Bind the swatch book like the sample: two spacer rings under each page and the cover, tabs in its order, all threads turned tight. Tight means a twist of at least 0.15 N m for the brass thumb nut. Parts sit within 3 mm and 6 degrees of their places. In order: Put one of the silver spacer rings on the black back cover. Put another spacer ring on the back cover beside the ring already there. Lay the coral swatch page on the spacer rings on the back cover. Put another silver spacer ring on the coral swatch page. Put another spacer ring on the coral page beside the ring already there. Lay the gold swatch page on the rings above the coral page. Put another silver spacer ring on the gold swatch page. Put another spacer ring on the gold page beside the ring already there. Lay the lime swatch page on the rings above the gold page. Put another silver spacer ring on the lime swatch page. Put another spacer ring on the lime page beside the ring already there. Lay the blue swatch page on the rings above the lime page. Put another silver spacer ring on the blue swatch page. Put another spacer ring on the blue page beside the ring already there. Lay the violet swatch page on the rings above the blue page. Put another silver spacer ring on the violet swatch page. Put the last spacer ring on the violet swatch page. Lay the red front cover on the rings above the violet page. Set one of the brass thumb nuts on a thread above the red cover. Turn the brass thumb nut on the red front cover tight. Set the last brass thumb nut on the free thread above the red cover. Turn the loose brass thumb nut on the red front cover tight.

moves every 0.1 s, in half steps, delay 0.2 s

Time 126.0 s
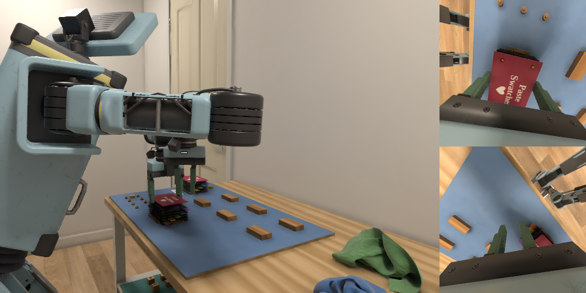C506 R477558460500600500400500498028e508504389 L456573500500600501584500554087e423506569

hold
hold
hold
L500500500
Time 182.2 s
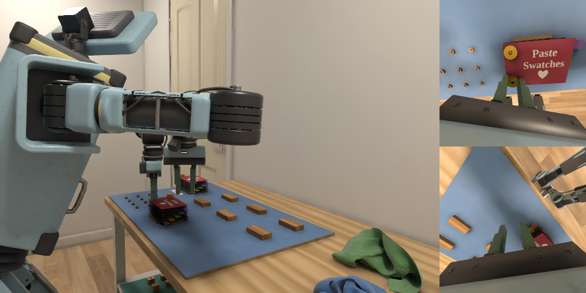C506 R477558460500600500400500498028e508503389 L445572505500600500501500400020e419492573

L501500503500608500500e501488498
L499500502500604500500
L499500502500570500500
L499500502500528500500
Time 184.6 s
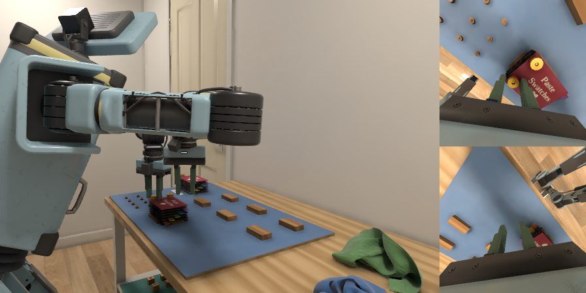C506 R477558460500600500400500498028e508503389 L445572505500600500598500478030e418496575

L500500500500390500500e496510503
L500500500500390500500
L500500500500390500500e497512501
L500502500500390500500
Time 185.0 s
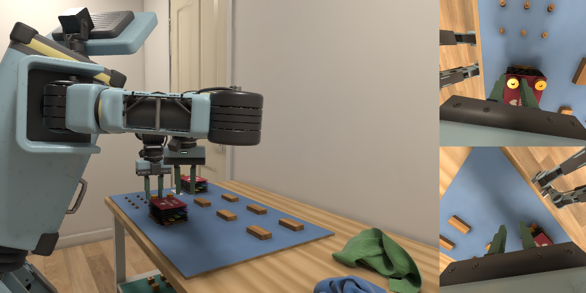C506 R477557460500600500400500498028e508503389 L445572505501600500582499557030e417498575

L500500500500390500500e499510502
L500500500500390500500
L500500500500390500500e496512503
L500500500498390499500
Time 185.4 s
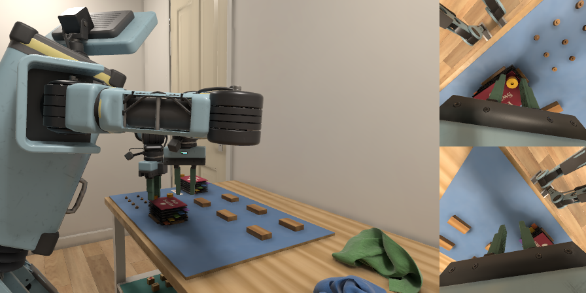C506 R477558460500600500400500498028e508503389 L445572505500600500523500597030e417500575

L500502500500390500500e496512503
L500502500500390500500
L500500500500390500500
L497500501500390500500e496512503
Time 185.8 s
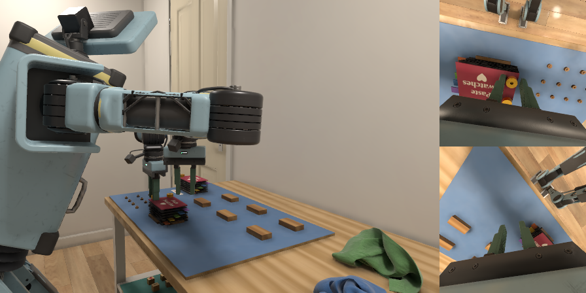C506 R477558460500600500400500498028e508503389 L445573505500600500443500582030e416503576

L498500499500408500500
L500500500500450500500
hold
hold
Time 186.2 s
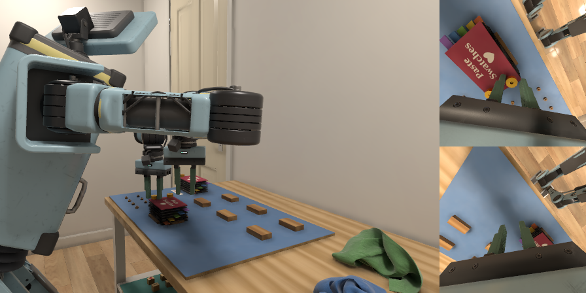C506 R477558460500600500400500498028e508503389 L445572505500600500403500523030e415507576

L500500500500500500470
hold
hold
hold
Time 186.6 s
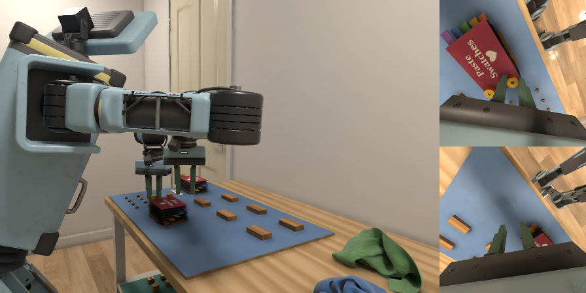C506 R477558460500600500400500498028e508503389 L445572505500600500402500522021e415507576

L498500499500504500500
L498500499500538500500
L498500499500580500500
L498500499500604500500e503484499
L498500499500612500500
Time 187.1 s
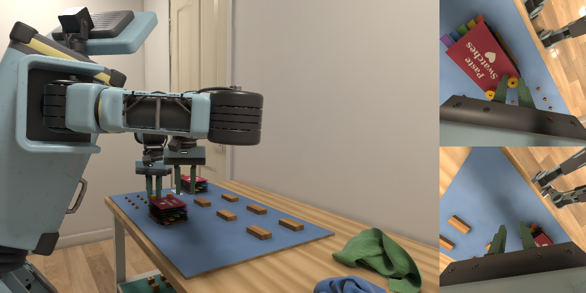C506 R477558460500600500400500498028e508503389 L445572505500600500409500541021e416506576

L498500499499610502500
L498500499499610502500e503484499
L497500501500610500500
L497500501500610500500
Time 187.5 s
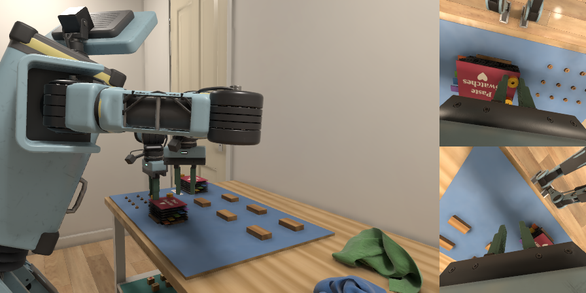C506 R477558460500600500400500498028e508503389 L445573505500600500468500595021e416503576

L497500501502612501500e505480498
L497500501502612501500
L497500501502610501500
L499500502501610503500
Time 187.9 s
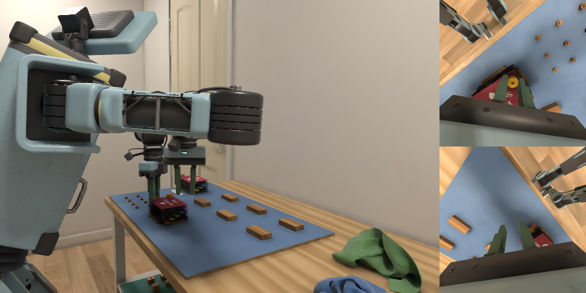C506 R477558460500600500400500498028e508503389 L445573505501600500539500592020e417500575

L499500502501612503500e504484496
L499500502502610501500
L499500502500610500500
L499500502500610500500
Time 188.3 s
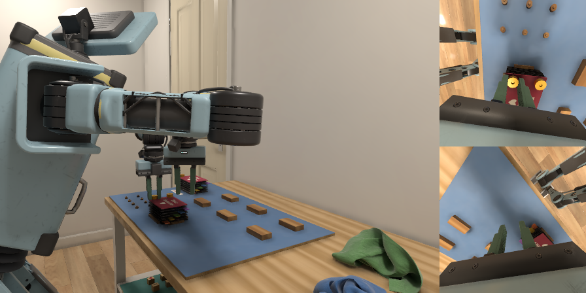C506 R477558460500600500400500498028e508503389 L445573505500600500598500522020e418497575

L499500502500610500500e502484496
L499500502502610501500
L499498502502610501500
L499500502500612500500
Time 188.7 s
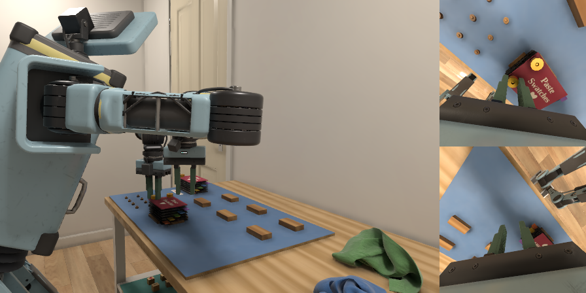C506 R477558460500600500400500498028e508503389 L445573505501600499582499443020e418494574

L501498503500610500500e501486498
L501498503500610500500
L499500502503610499500
L499500502503608499500
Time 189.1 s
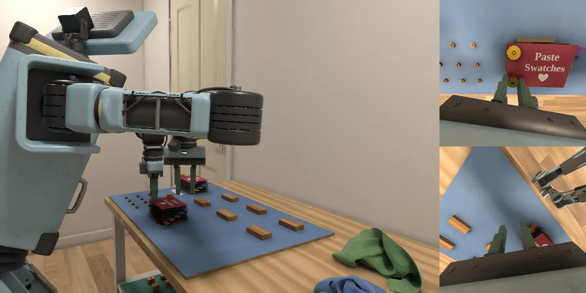C506 R477558460500600500400500498028e508503389 L445573505500600499523499403020e418493574

L501498503500608500500e502486496
L501498503500606500500
L499498502502572501500
L499498502502530501500
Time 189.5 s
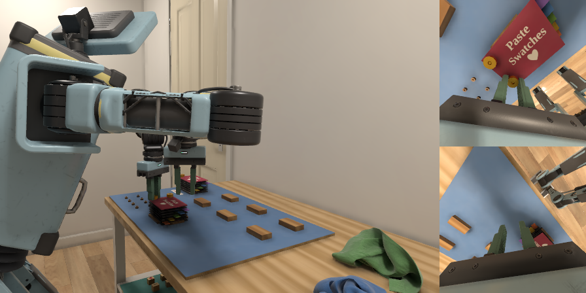C506 R477558460500600500400500498028e508503389 L445573505500600499436500423020e419490573

hold
hold
L499498502501500498510
hold
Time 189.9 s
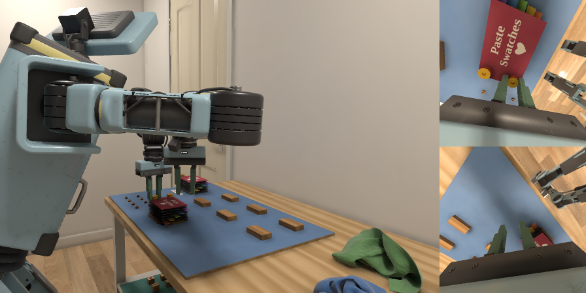C506 R477558460500600500400500498028e508503389 L445573505500600500420500440020e419490573

hold
hold
L501500498500496500500
L500500500499462502500
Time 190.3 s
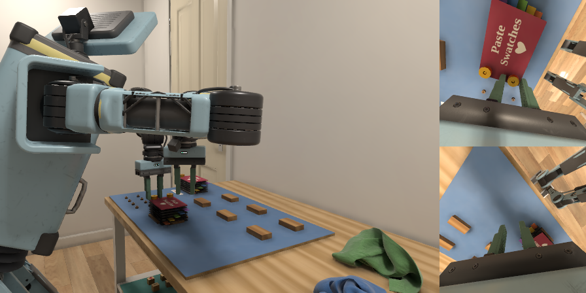C506 R477558460500600500400500498028e508503389 L445573506501600500420501440030e419490573

L500500500499420502500e500504500
L500500500500396500500
L500500500500392500500
L500502500500390500500e499508502
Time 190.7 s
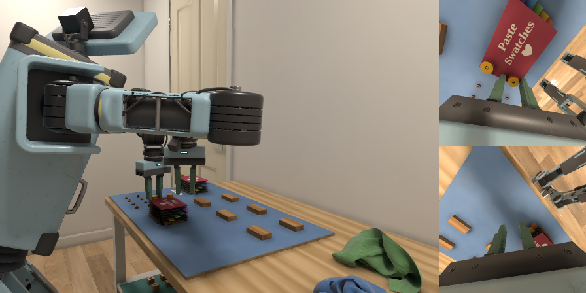C506 R477558460500600500400500498028e508503389 L445573505500600500442500419030e419491573

L500502500500388500500
L501500498500390500500
L500500500500390500500e499508502
L500500500500390500500
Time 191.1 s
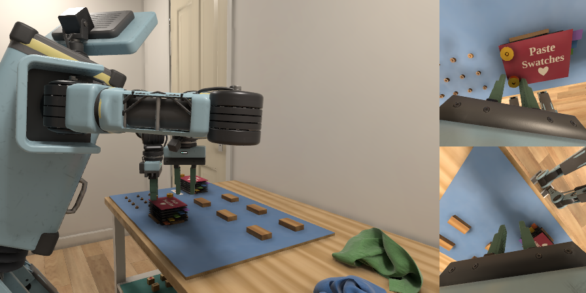C506 R477558460500600500400500498028e508503389 L445573505500600500531500405030e418494574

L500500500500390500500
L500500500499390502500e499506502
L500500500500388500500
L500500500500390500500
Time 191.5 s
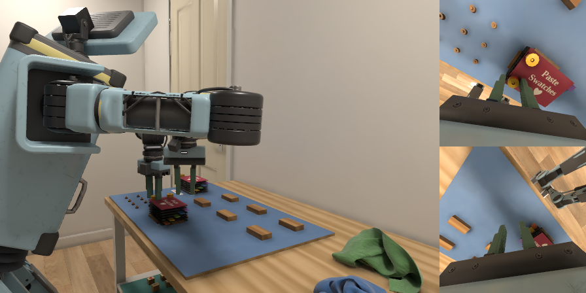C506 R477558460500600500400500498028e508503389 L445573505500600500591500458030e418495574

L500500500500390500500
L500500500500390500500e497512501
L500500500500390500500
L500500500500390500500e499508502
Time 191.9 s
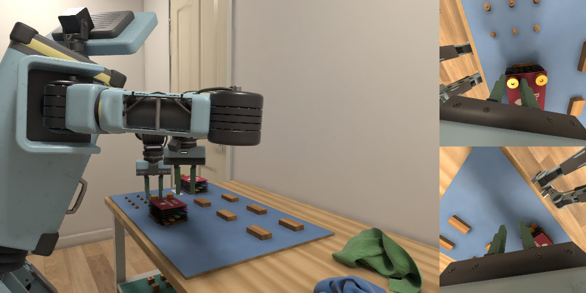C506 R477558460500600500400500498028e508503389 L445573505500600500592500539030e417498575

L500502500499390502500
L500500500500390500500
L500500500500388500500e496510503
L498500499500390500500
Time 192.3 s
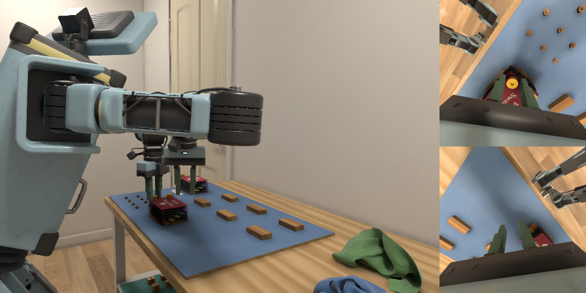C506 R477558460500600500400500498028e508503389 L445573505500600500533500594030e417501575

L500500500500390500500
L500502500500390500500e496514503
L500500500500392500500
L500500500500390500500
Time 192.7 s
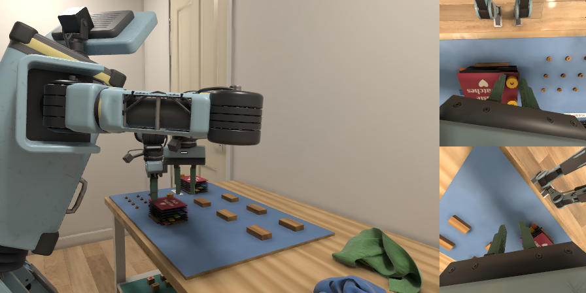C506 R477558460500600500400500498028e508503389 L445573505500600500452500588030e416504576

L500500500500392500500e496514503
L500500500500428500500
hold
L500500500500496500500
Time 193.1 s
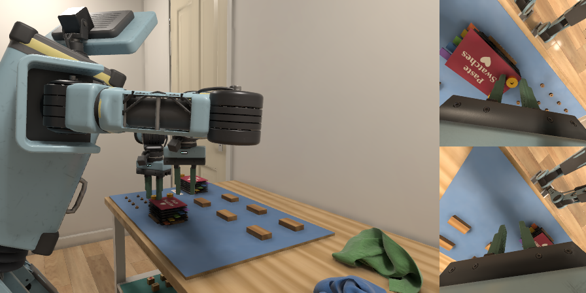C506 R477558460500600500400500498028e508503389 L445573505500600500406500534030e416507576

hold
L500500500500500500470
hold
hold
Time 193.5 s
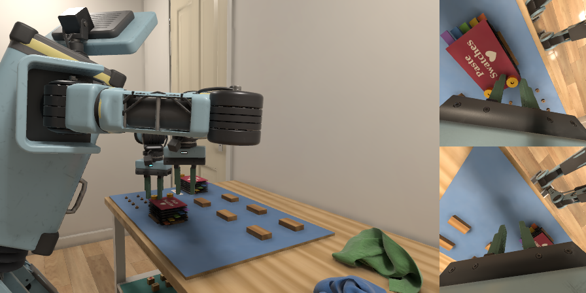C506 R477558460500600500400500498028e508503389 L445573505500600500402500522025e415507576

hold
L497500501500504500500
L497500501500538500500
L497500501500580500500
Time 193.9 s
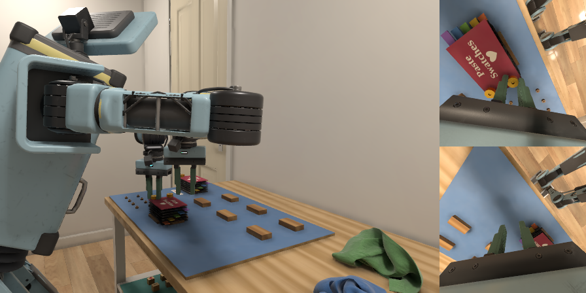C506 R477558460500600500400500498028e508503389 L445573505500600500403500523020e416507576

L497500501500604500500e504482497
L497500501500612500500
L498500499502610501500
L497500501502612501500e506482496
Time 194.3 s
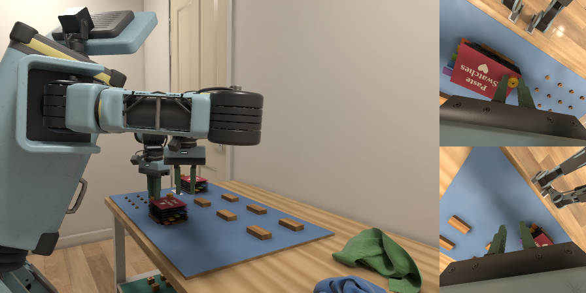C506 R477558460500600500400500498028e508503389 L445573505501600500440501580020e416504576

L497500501502612501500
L497500501502612501500
L497500501502612501500
L497500501502612501500e504482497
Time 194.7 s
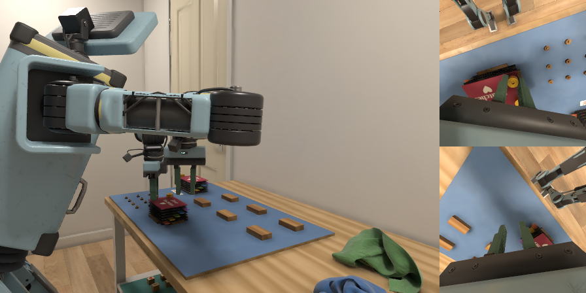C506 R477558460500600500400500498028e508503389 L445573505501600500519500598020e417501576

L499500502502612501500
L499500502502612501500
L499500502502612501500e504484497
L498500504502612501500
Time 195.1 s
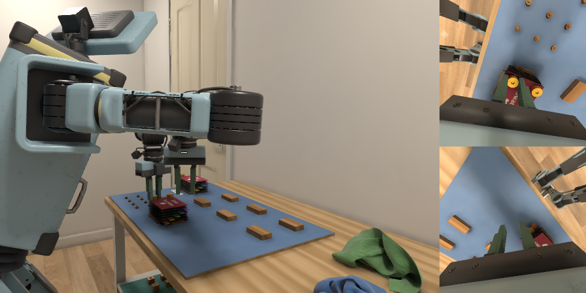C506 R477558460500600500400500498028e508503389 L445573505501600500586499552020e417498575

L498500504502610501500
L498500504502612501500
L498500504502612501500e504484496
L498500504502612501500
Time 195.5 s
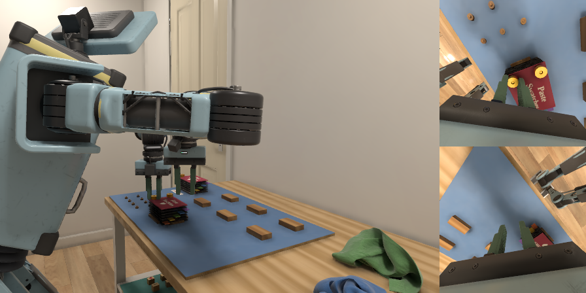C506 R477558460500600500400500498028e508503389 L445573505501600499596499471020e418496575

L500500504502610501500
L500500504502610501500e503486495
L500500504503612499500
L501500503503612499500
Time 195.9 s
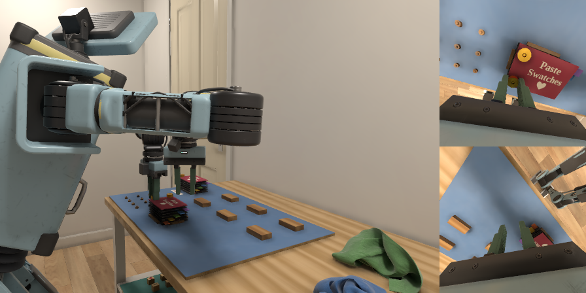C506 R477558460500600500400500498028e508503389 L445573505500600499543499410020e418493574

L501500503503612499500
L501500503500612500500e502486496
L501500503500610500500
L501500503501608498500
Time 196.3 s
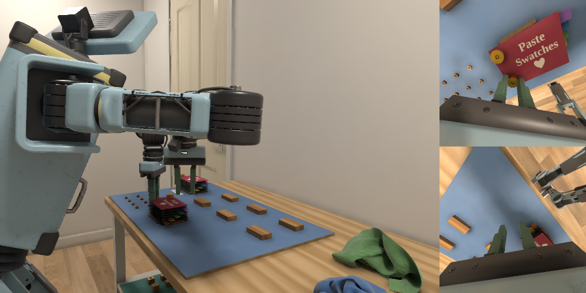C506 R477558460500600500400500498028e508503389 L445573505500600499463499407020e419491573

L499500502501576498500
L500500500500468500500
hold
hold
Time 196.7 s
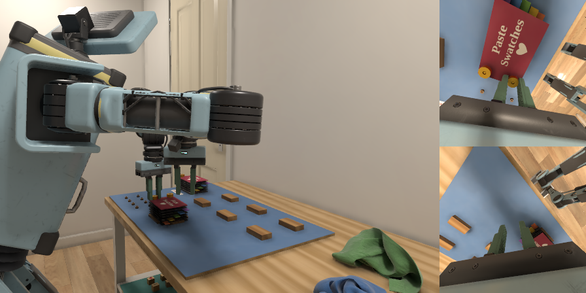C506 R477558460500600500400500498028e508503389 L445573505500600500425500434021e419490573

hold
hold
L500500500500500500510
hold
hold
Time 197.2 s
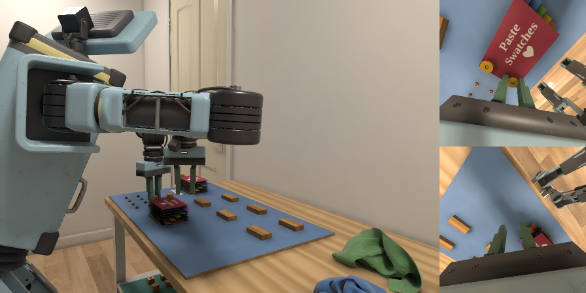C506 R477558460500600500400500498028e508503389 L445573505500600500440500420022e419491573

hold
L500500500500484500500e501494498
L500498500500446500500
L500498500500414500500
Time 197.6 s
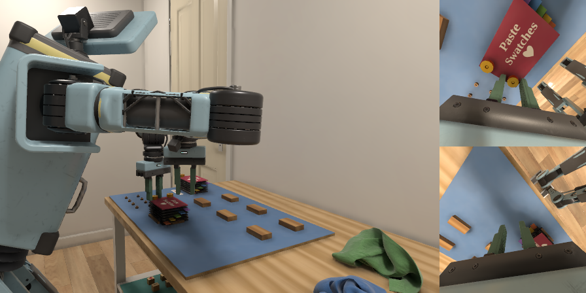C506 R477558460500600500400500498028e508503389 L445573505500600500441500419030e419491573

L500498500499398502500e498506504
L500498500499392502500
L500498500500390500500
L500498500500392500500e499502502
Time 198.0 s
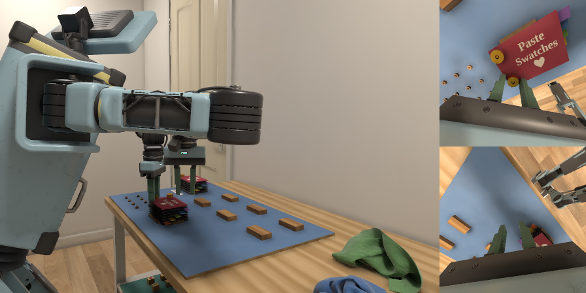C506 R477558460500600500400500498028e508503389 L445572505500600499502499400030e418492574

L500496500500396500500
L500496500502416501500
L500498500502456501500
L500502500499486502500
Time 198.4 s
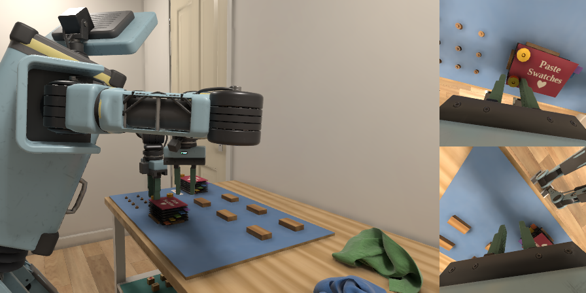C506 R477558460500600500400500498028e508503389 L445572505500600499572499431030e418493574

hold
L500500500
L500500500500502500470
hold
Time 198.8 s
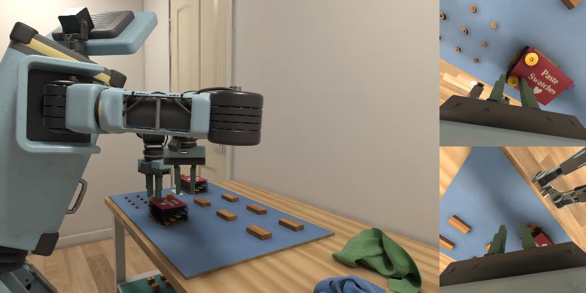C506 R477558460500600500400500498028e508503389 L445572505500600499580500440030e418494574

hold
hold
L500500500500504500500
L500500500500516500500
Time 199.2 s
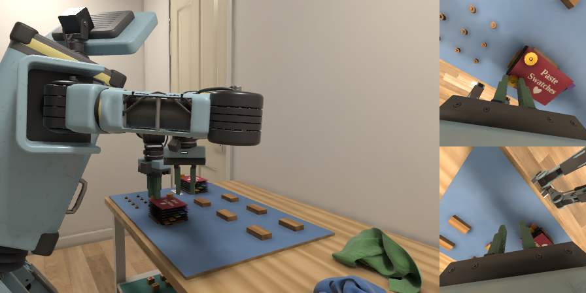C506 R477558460500600500400500498028e508503389 L445572505500600499580500440020e418494574

L500500500500528500500
L498500499500536500500
L498500499500540500500
L498500499500538500500
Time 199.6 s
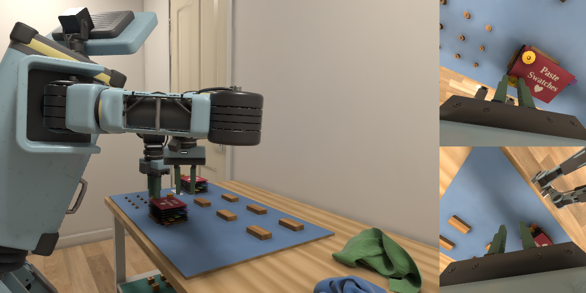C506 R477558460500600500400500498028e508503389 L445572505500600500568500427020e418494574

L498500499500530500500
hold
L498500499500506500500
hold
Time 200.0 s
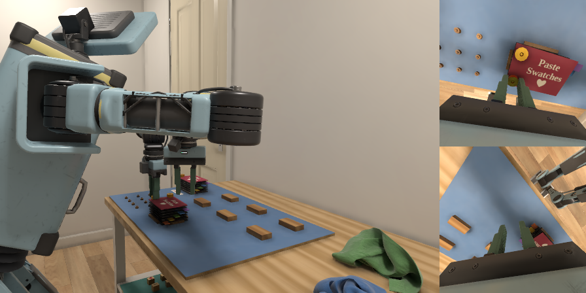C506 R477558460500600500400500498028e508503389 L445572505500600500553500415021e418494574

hold
L498500499500502500516
hold
hold
hold
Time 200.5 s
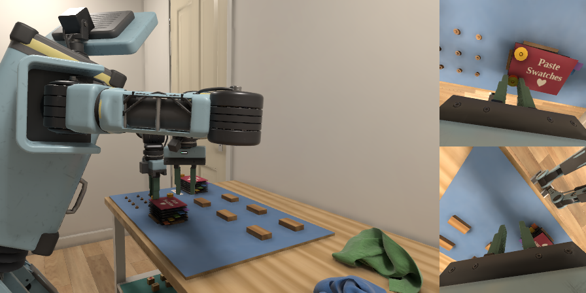C506 R477558460500600500400500498028e508503389 L445572505500600500552500414035e418494574

hold
hold
L498484504
L495468511e486474511
L485460530e468466524
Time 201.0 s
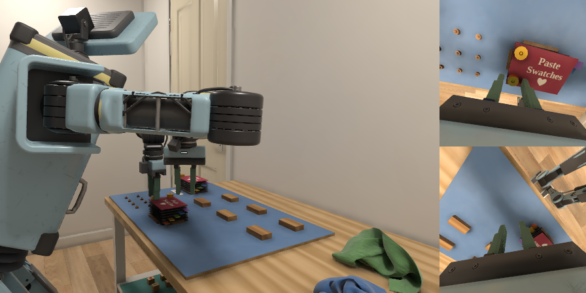C506 R477558460500600500400500498028e508503389 L445571505500600500552500414037e418493574

L474460552e442470545
L464468569e424480554
L460476581e413484555
L457486583e405492553
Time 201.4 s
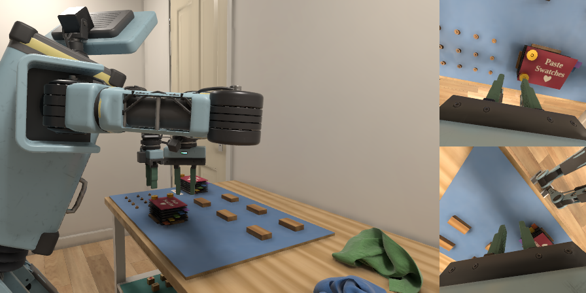C506 R477557460500600500400500498028e508502389 L440562516501600500551499414037e406486583

L457484583e399494546
L461486574e407494534
L465488565e416498525
L475492546e437502518
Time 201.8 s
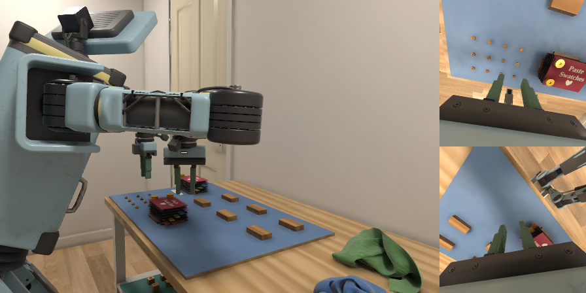C506 R477558460500600500400500498028e508503389 L431559533500600500552499414037e385485593

L486496529
L495498515
hold
L500500500
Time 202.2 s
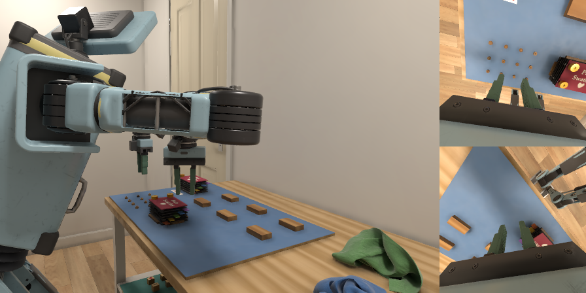C506 R477558460500600500400500498028e508503389 L427558541500600500551500414037e376486595

hold
hold
hold
hold
